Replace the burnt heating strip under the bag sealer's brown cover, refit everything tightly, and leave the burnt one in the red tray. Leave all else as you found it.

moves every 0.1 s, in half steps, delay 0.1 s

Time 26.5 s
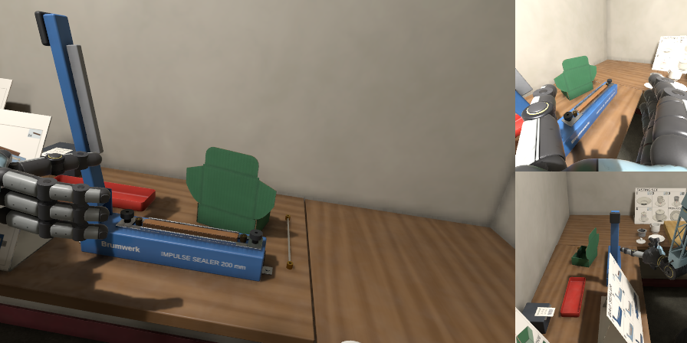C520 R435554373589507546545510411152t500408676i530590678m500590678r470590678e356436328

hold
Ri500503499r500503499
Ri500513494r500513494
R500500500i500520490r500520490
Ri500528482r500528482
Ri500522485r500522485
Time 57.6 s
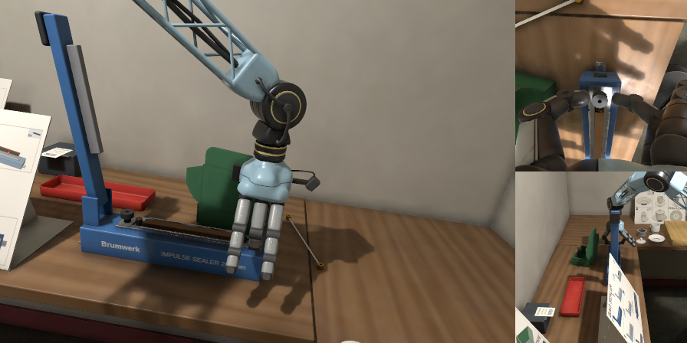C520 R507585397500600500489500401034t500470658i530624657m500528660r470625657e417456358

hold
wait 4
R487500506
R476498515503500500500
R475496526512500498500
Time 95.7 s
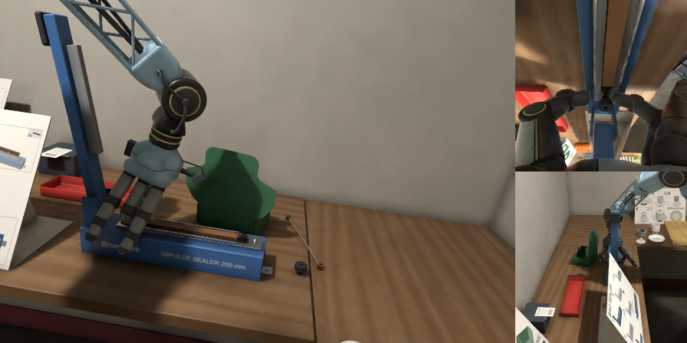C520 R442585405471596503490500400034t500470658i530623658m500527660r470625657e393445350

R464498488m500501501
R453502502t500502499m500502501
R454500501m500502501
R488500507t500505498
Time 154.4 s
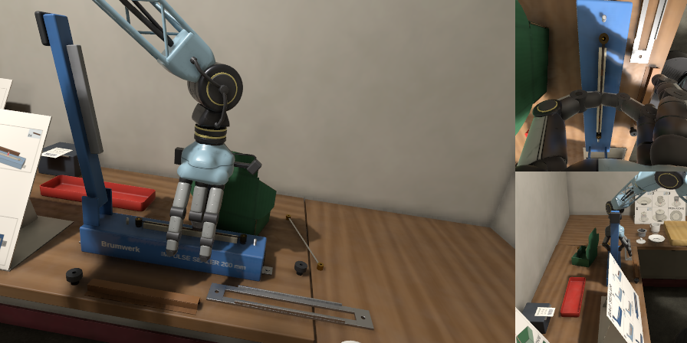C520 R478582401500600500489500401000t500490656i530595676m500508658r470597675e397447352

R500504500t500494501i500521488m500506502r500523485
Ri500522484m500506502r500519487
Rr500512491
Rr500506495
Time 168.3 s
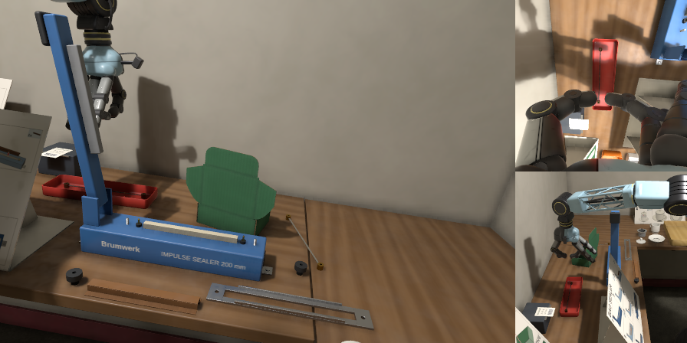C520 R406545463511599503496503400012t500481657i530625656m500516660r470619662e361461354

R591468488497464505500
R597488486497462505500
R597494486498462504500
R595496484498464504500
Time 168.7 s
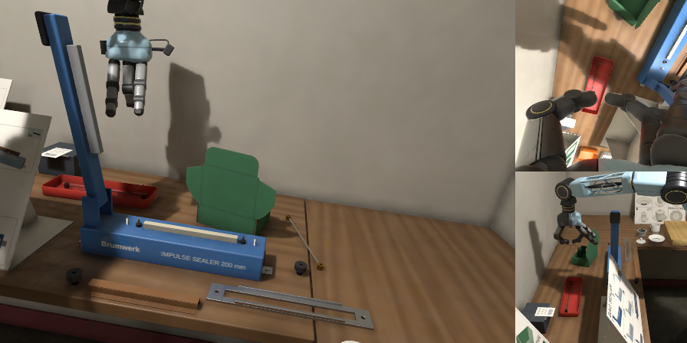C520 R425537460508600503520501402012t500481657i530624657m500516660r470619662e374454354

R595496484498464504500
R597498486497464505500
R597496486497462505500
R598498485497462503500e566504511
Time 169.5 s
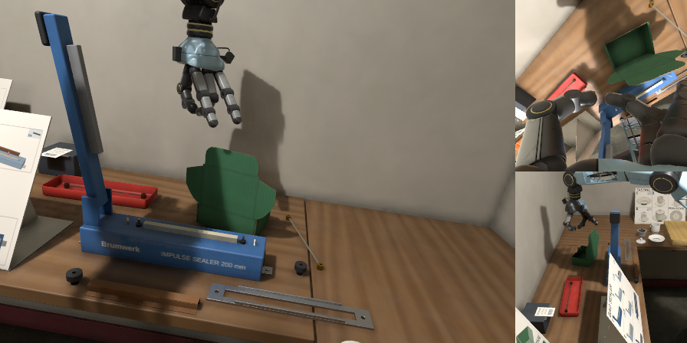C520 R464536454502600501568500427012t500481657i530624657m500516660r470619662e402453357

R596506482498462501500
R595504480500464500500
R595508480500464500500
R596510479501462502500
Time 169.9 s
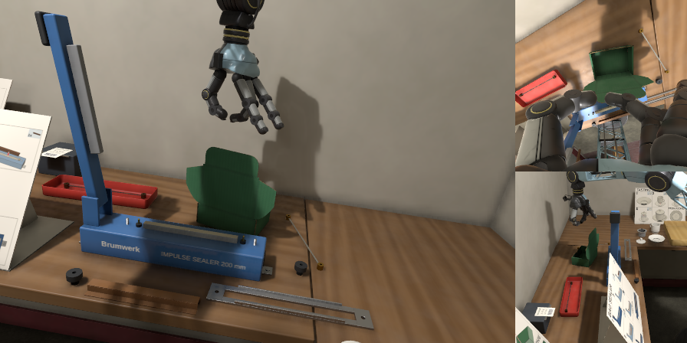C520 R485537450500600500586500448012t500481657i530624657m500516660r470619662e417455358

R596512479501462502500
R596512479500464500500
R596512479500464500500
R596512479500464500500e568532499
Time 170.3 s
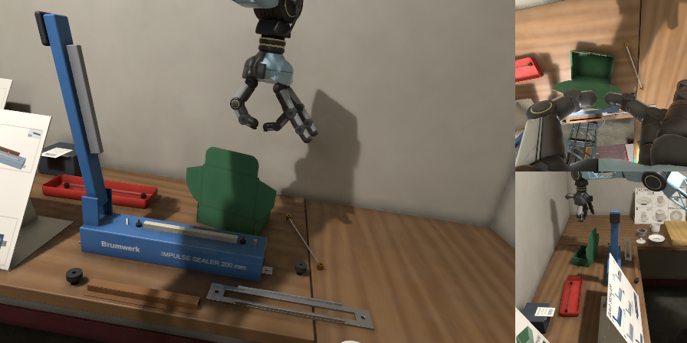C520 R505539446500600500597500474012t500481657i530624657m500516660r470619662e433460357

R598514478503464500500e567534497
R592528480503462500500
R586546479502464499500
R572570481500470500500
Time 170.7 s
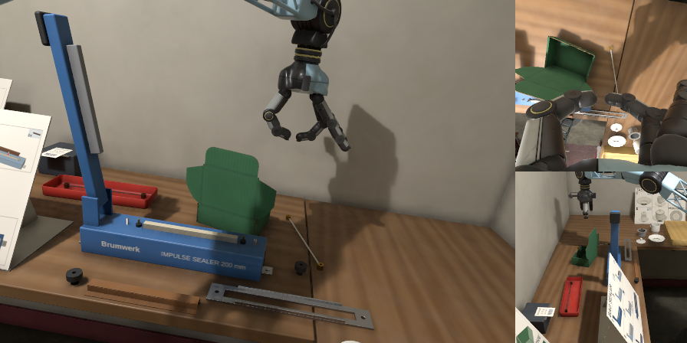C520 R525543442500600500600500501012t500481657i530624657m500516660r470619662e448467357

R553588486500476500500
R531602490502484499500r500503497
R512608493502492499500
R502606493502496499500r500506495
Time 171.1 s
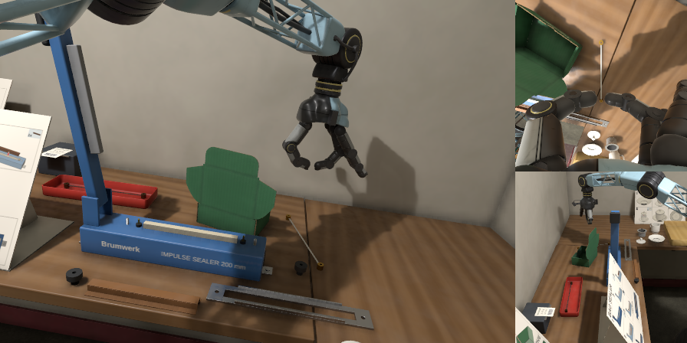C520 R537561439499600499598501520012t500481657i530624657m500516660r470619662e457477357

R502606496502496499500
R500592497
R499576498500498500500
R497556500
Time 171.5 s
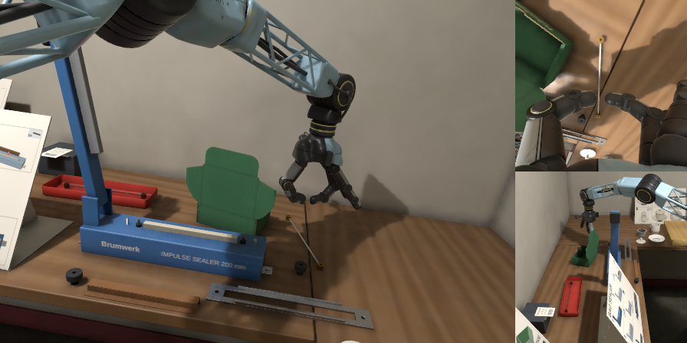C520 R537582438499600500597501523012t500481657i530624657m500516660r470623658e458483360

R497542500
R497520500502500499500e491506508
hold
hold
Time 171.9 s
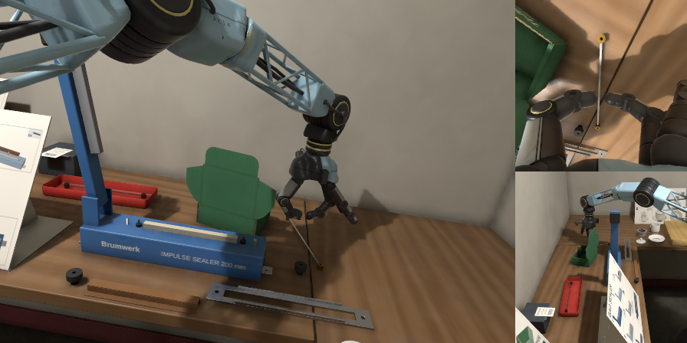C520 R537591438499600500597501523012t500481657i530624657m500516660r470624657e458488361

hold
R500500500
hold
hold
hold
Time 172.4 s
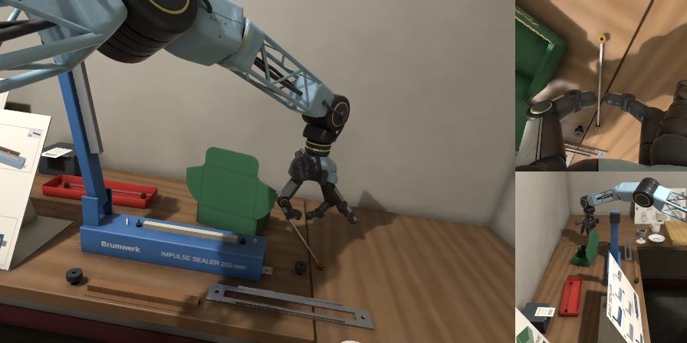C520 R537591438500600500597500524012t500481657i530624657m500516660r470624657e458487362

R500512500
R497524500
R496532501
R496532501
R497526500
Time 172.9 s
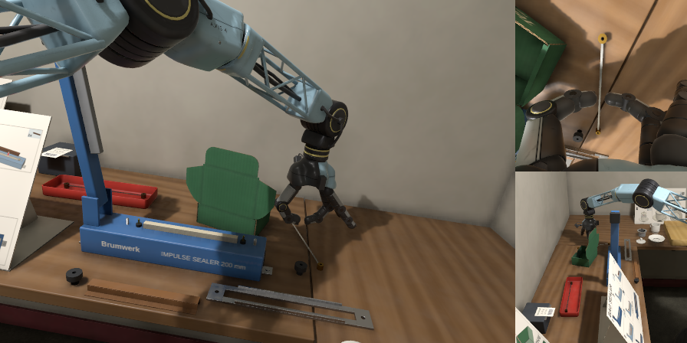C520 R536596438500600500597500524012t500481657i530624657m500516660r470624657e458489362

R499520498
R499516498
R500516500
R500516500
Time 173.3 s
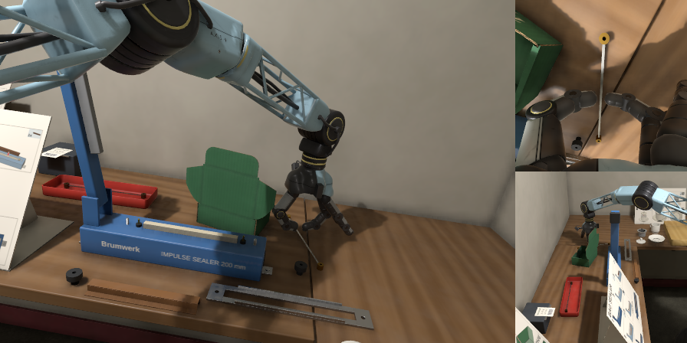C520 R536600438500600500597500524012t500481657i530624657m500516660r470624657e458491363

R500514500
hold
R500502500
Rt500501500m500499500
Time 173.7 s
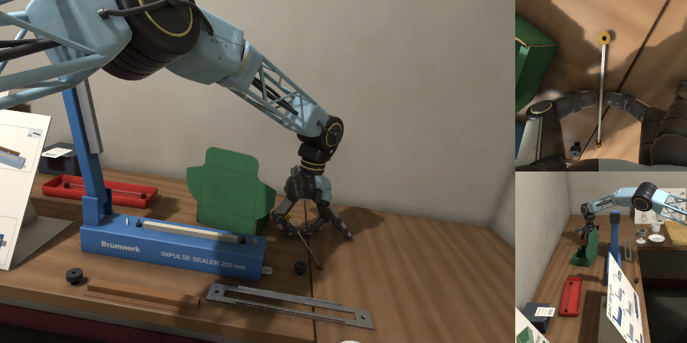C520 R536603438500600500597500524012t500481657i530624657m500516660r470624657e458493363

Rt500505500m500496500
hold
Rm500496500
Rt500504500m500496500
Rm500496500
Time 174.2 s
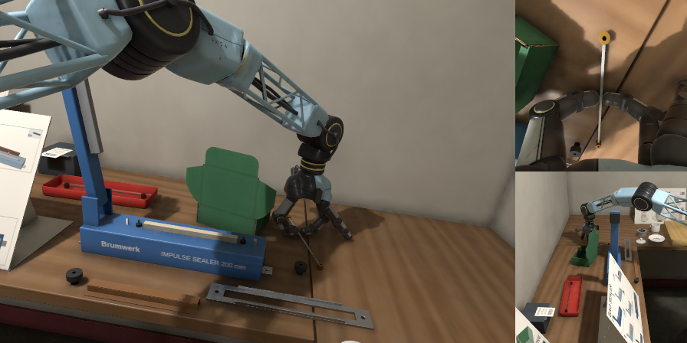C520 R536603438500600500597500524004t500485657i530624657m500512660r470624657e458493363

Rt500504500m500496500
Rt500504500m500496500
Rt500500499m500499500
Rt500501499i500495504m500497498r500497503
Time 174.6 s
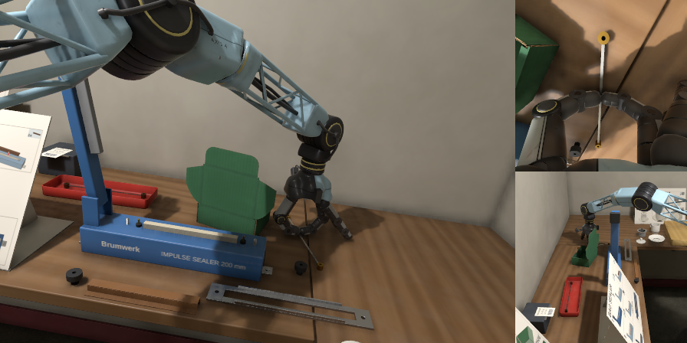C520 R536603438500600500597500524000t500488658i530624657m500509660r470624657e458493363

Ri500493506r500494505
Rt500502499i500493506m500496498r500492506
Ri500492506r500493505
Ri500492506m500497499r500492506
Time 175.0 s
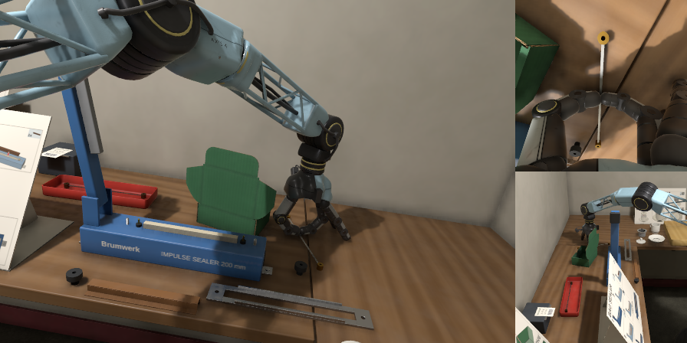C520 R536603438500600500597500524000t500488657i530619662m500508659r470619662e458493363

R499496498i500493505r500492506
R499492498i500493505r500492505
R500486500m500498499r500494504
R500482500i500496503r500495503
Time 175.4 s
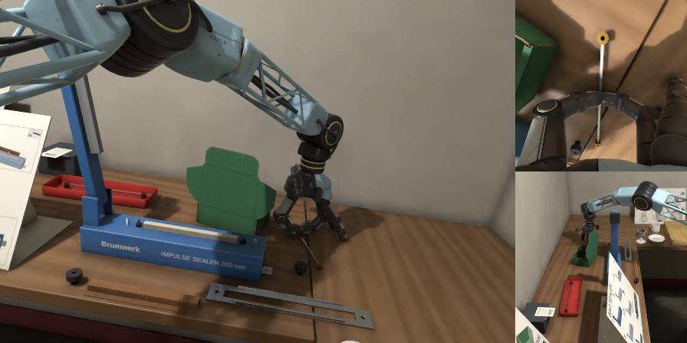C520 R536602438500600500597500524000t500489657i530612667m500507659r470611667e458492363

R500472500i500497502r500496502
R500466500i500498501
R503466500i500499500
R502472499
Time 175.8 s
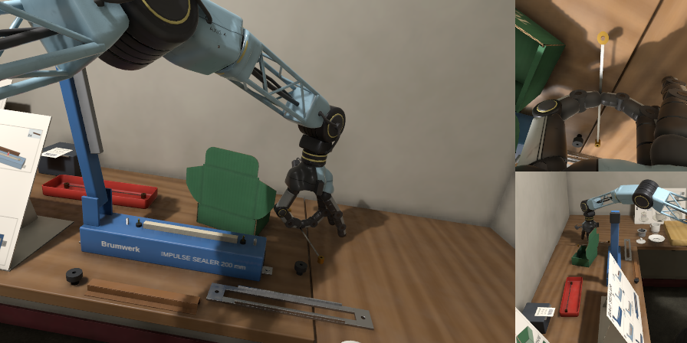C520 R536597438500600500597500523000t500489657i530607670m500507659r470605671e458489362

R500484500i500498501
hold
R500500500
hold
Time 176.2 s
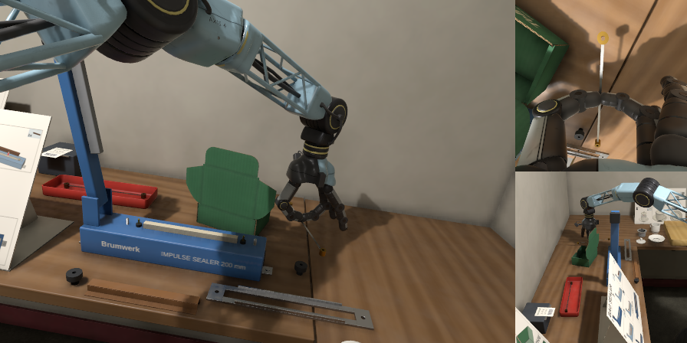C520 R536593438500600500597500523000t500489657i530606671m500507659r470605671e458488362

hold
hold
hold
R499488498499502498500
R497476497499504498500
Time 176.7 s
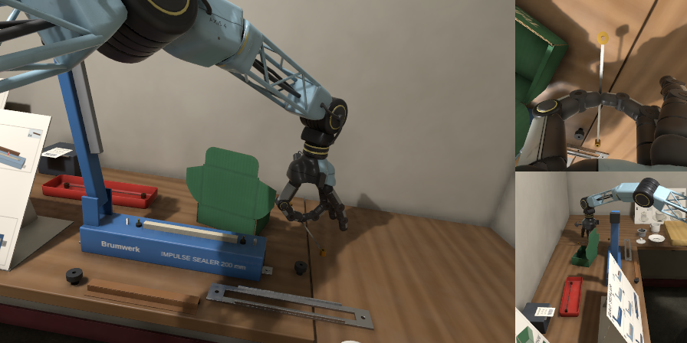C520 R536593438500600500597500523000t500489657i530605671m500507659r470605671e458488362

R495466494500510500500
R494462489500518500500
R492456483500526500500
R488450482500530500500
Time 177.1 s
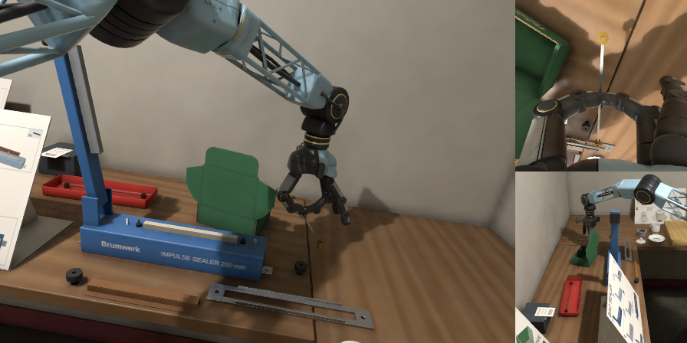C520 R535586436500600500599500514000t500489657i530605671m500507659r470605671e455483361

R488442479500534500500
R488440476498536501500
R485440476498538501500e467460494
R487440477497538500500
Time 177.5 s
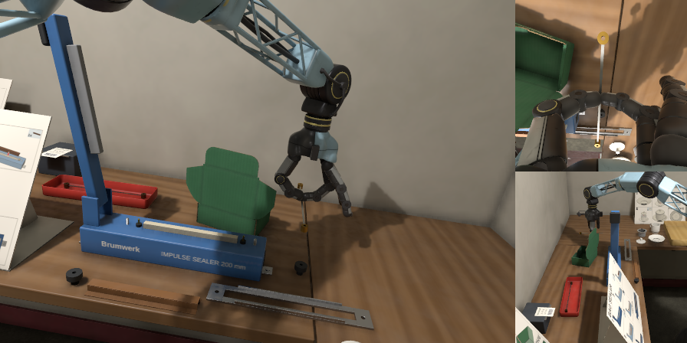C520 R532574431500600500599500488000t500489657i530605671m500507659r470605671e450473359

R487440477499536498500
R487442477500536500500
R485440476498536501500
R484444474497536500500
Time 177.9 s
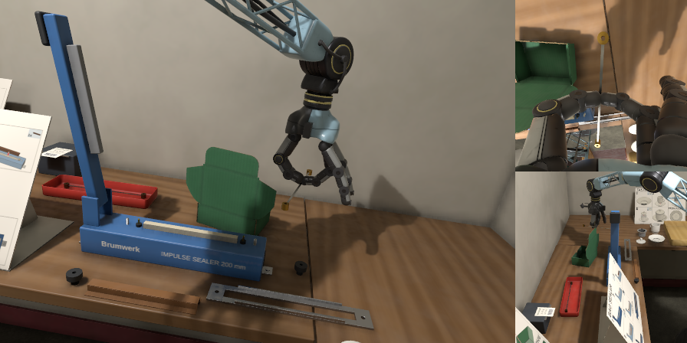C520 R530562426500600501592500462000t500489657i530605671m500507659r470605671e443464357

R480452470497536500500
R473460463498536501500
R462474453498536501500
R453486445500536500500
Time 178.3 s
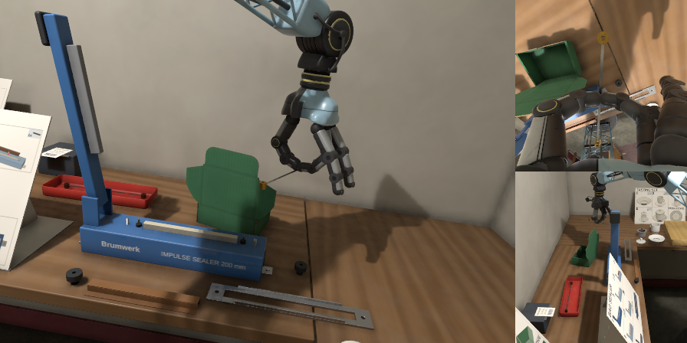C520 R525553419500600500579500439000t500489657i530605671m500507659r470605671e436456354

R445498442499538498500
R441508443497538500500e435464483
R438518452497536500500e437474489
R437524464498536501500e441482494
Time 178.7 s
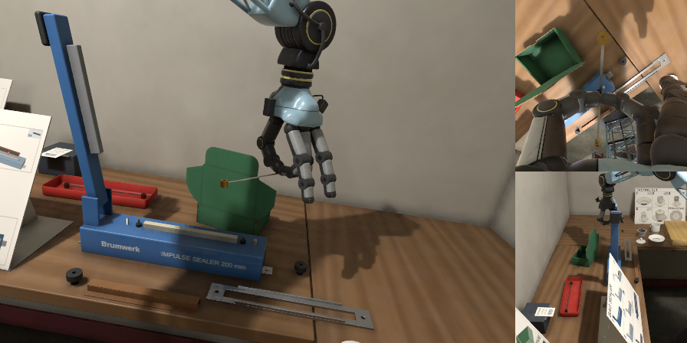C520 R513553407500600500559500419000t500489657i530605671m500507659r470605671e424446349

R438530478498536501500
R440536489497536500500
R440540499497536500500
R441542504497536500500
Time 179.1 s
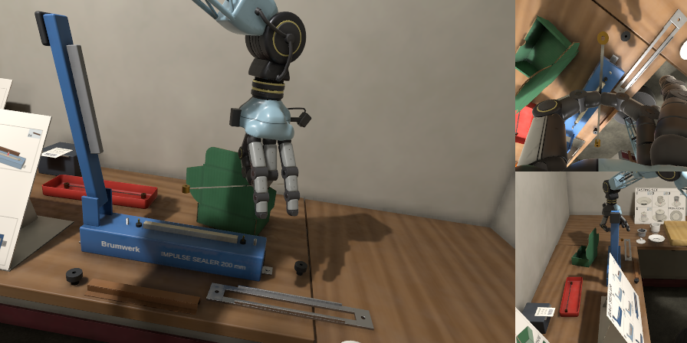C520 R500560403500600500536500407000t500489657i530605671m500507659r470605671e412443348

R440542505498536501500
R440542505500536500500
R443540505500536500500
R447538504498532501500
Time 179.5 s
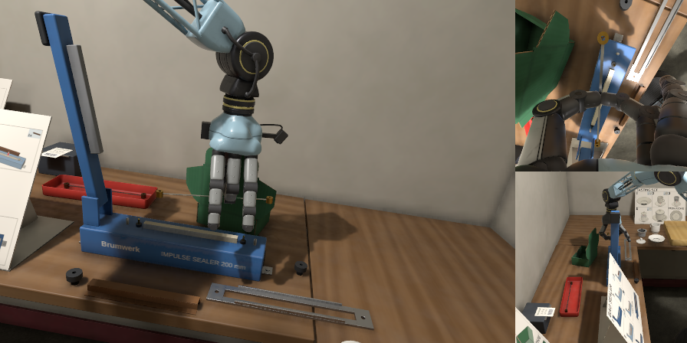C520 R488569404500600500510500400000t500489657i530605671m500507659r470605671e403446351

R455534505500528500500
R466532502499522498500
R478530502500512500500
R490528500
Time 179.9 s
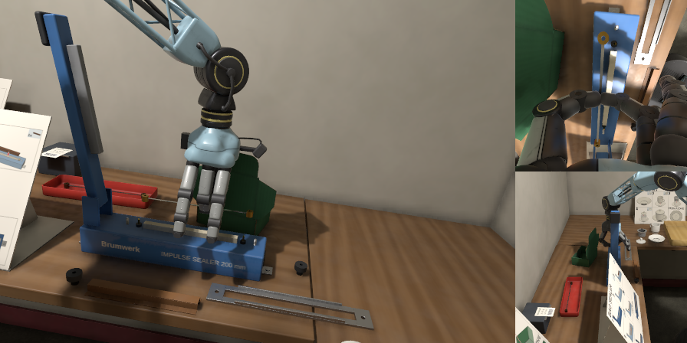C520 R479576405500600499491499400000t500489657i530605671m500507659r470605671e395449353

R499516498500502500500
hold
hold
hold
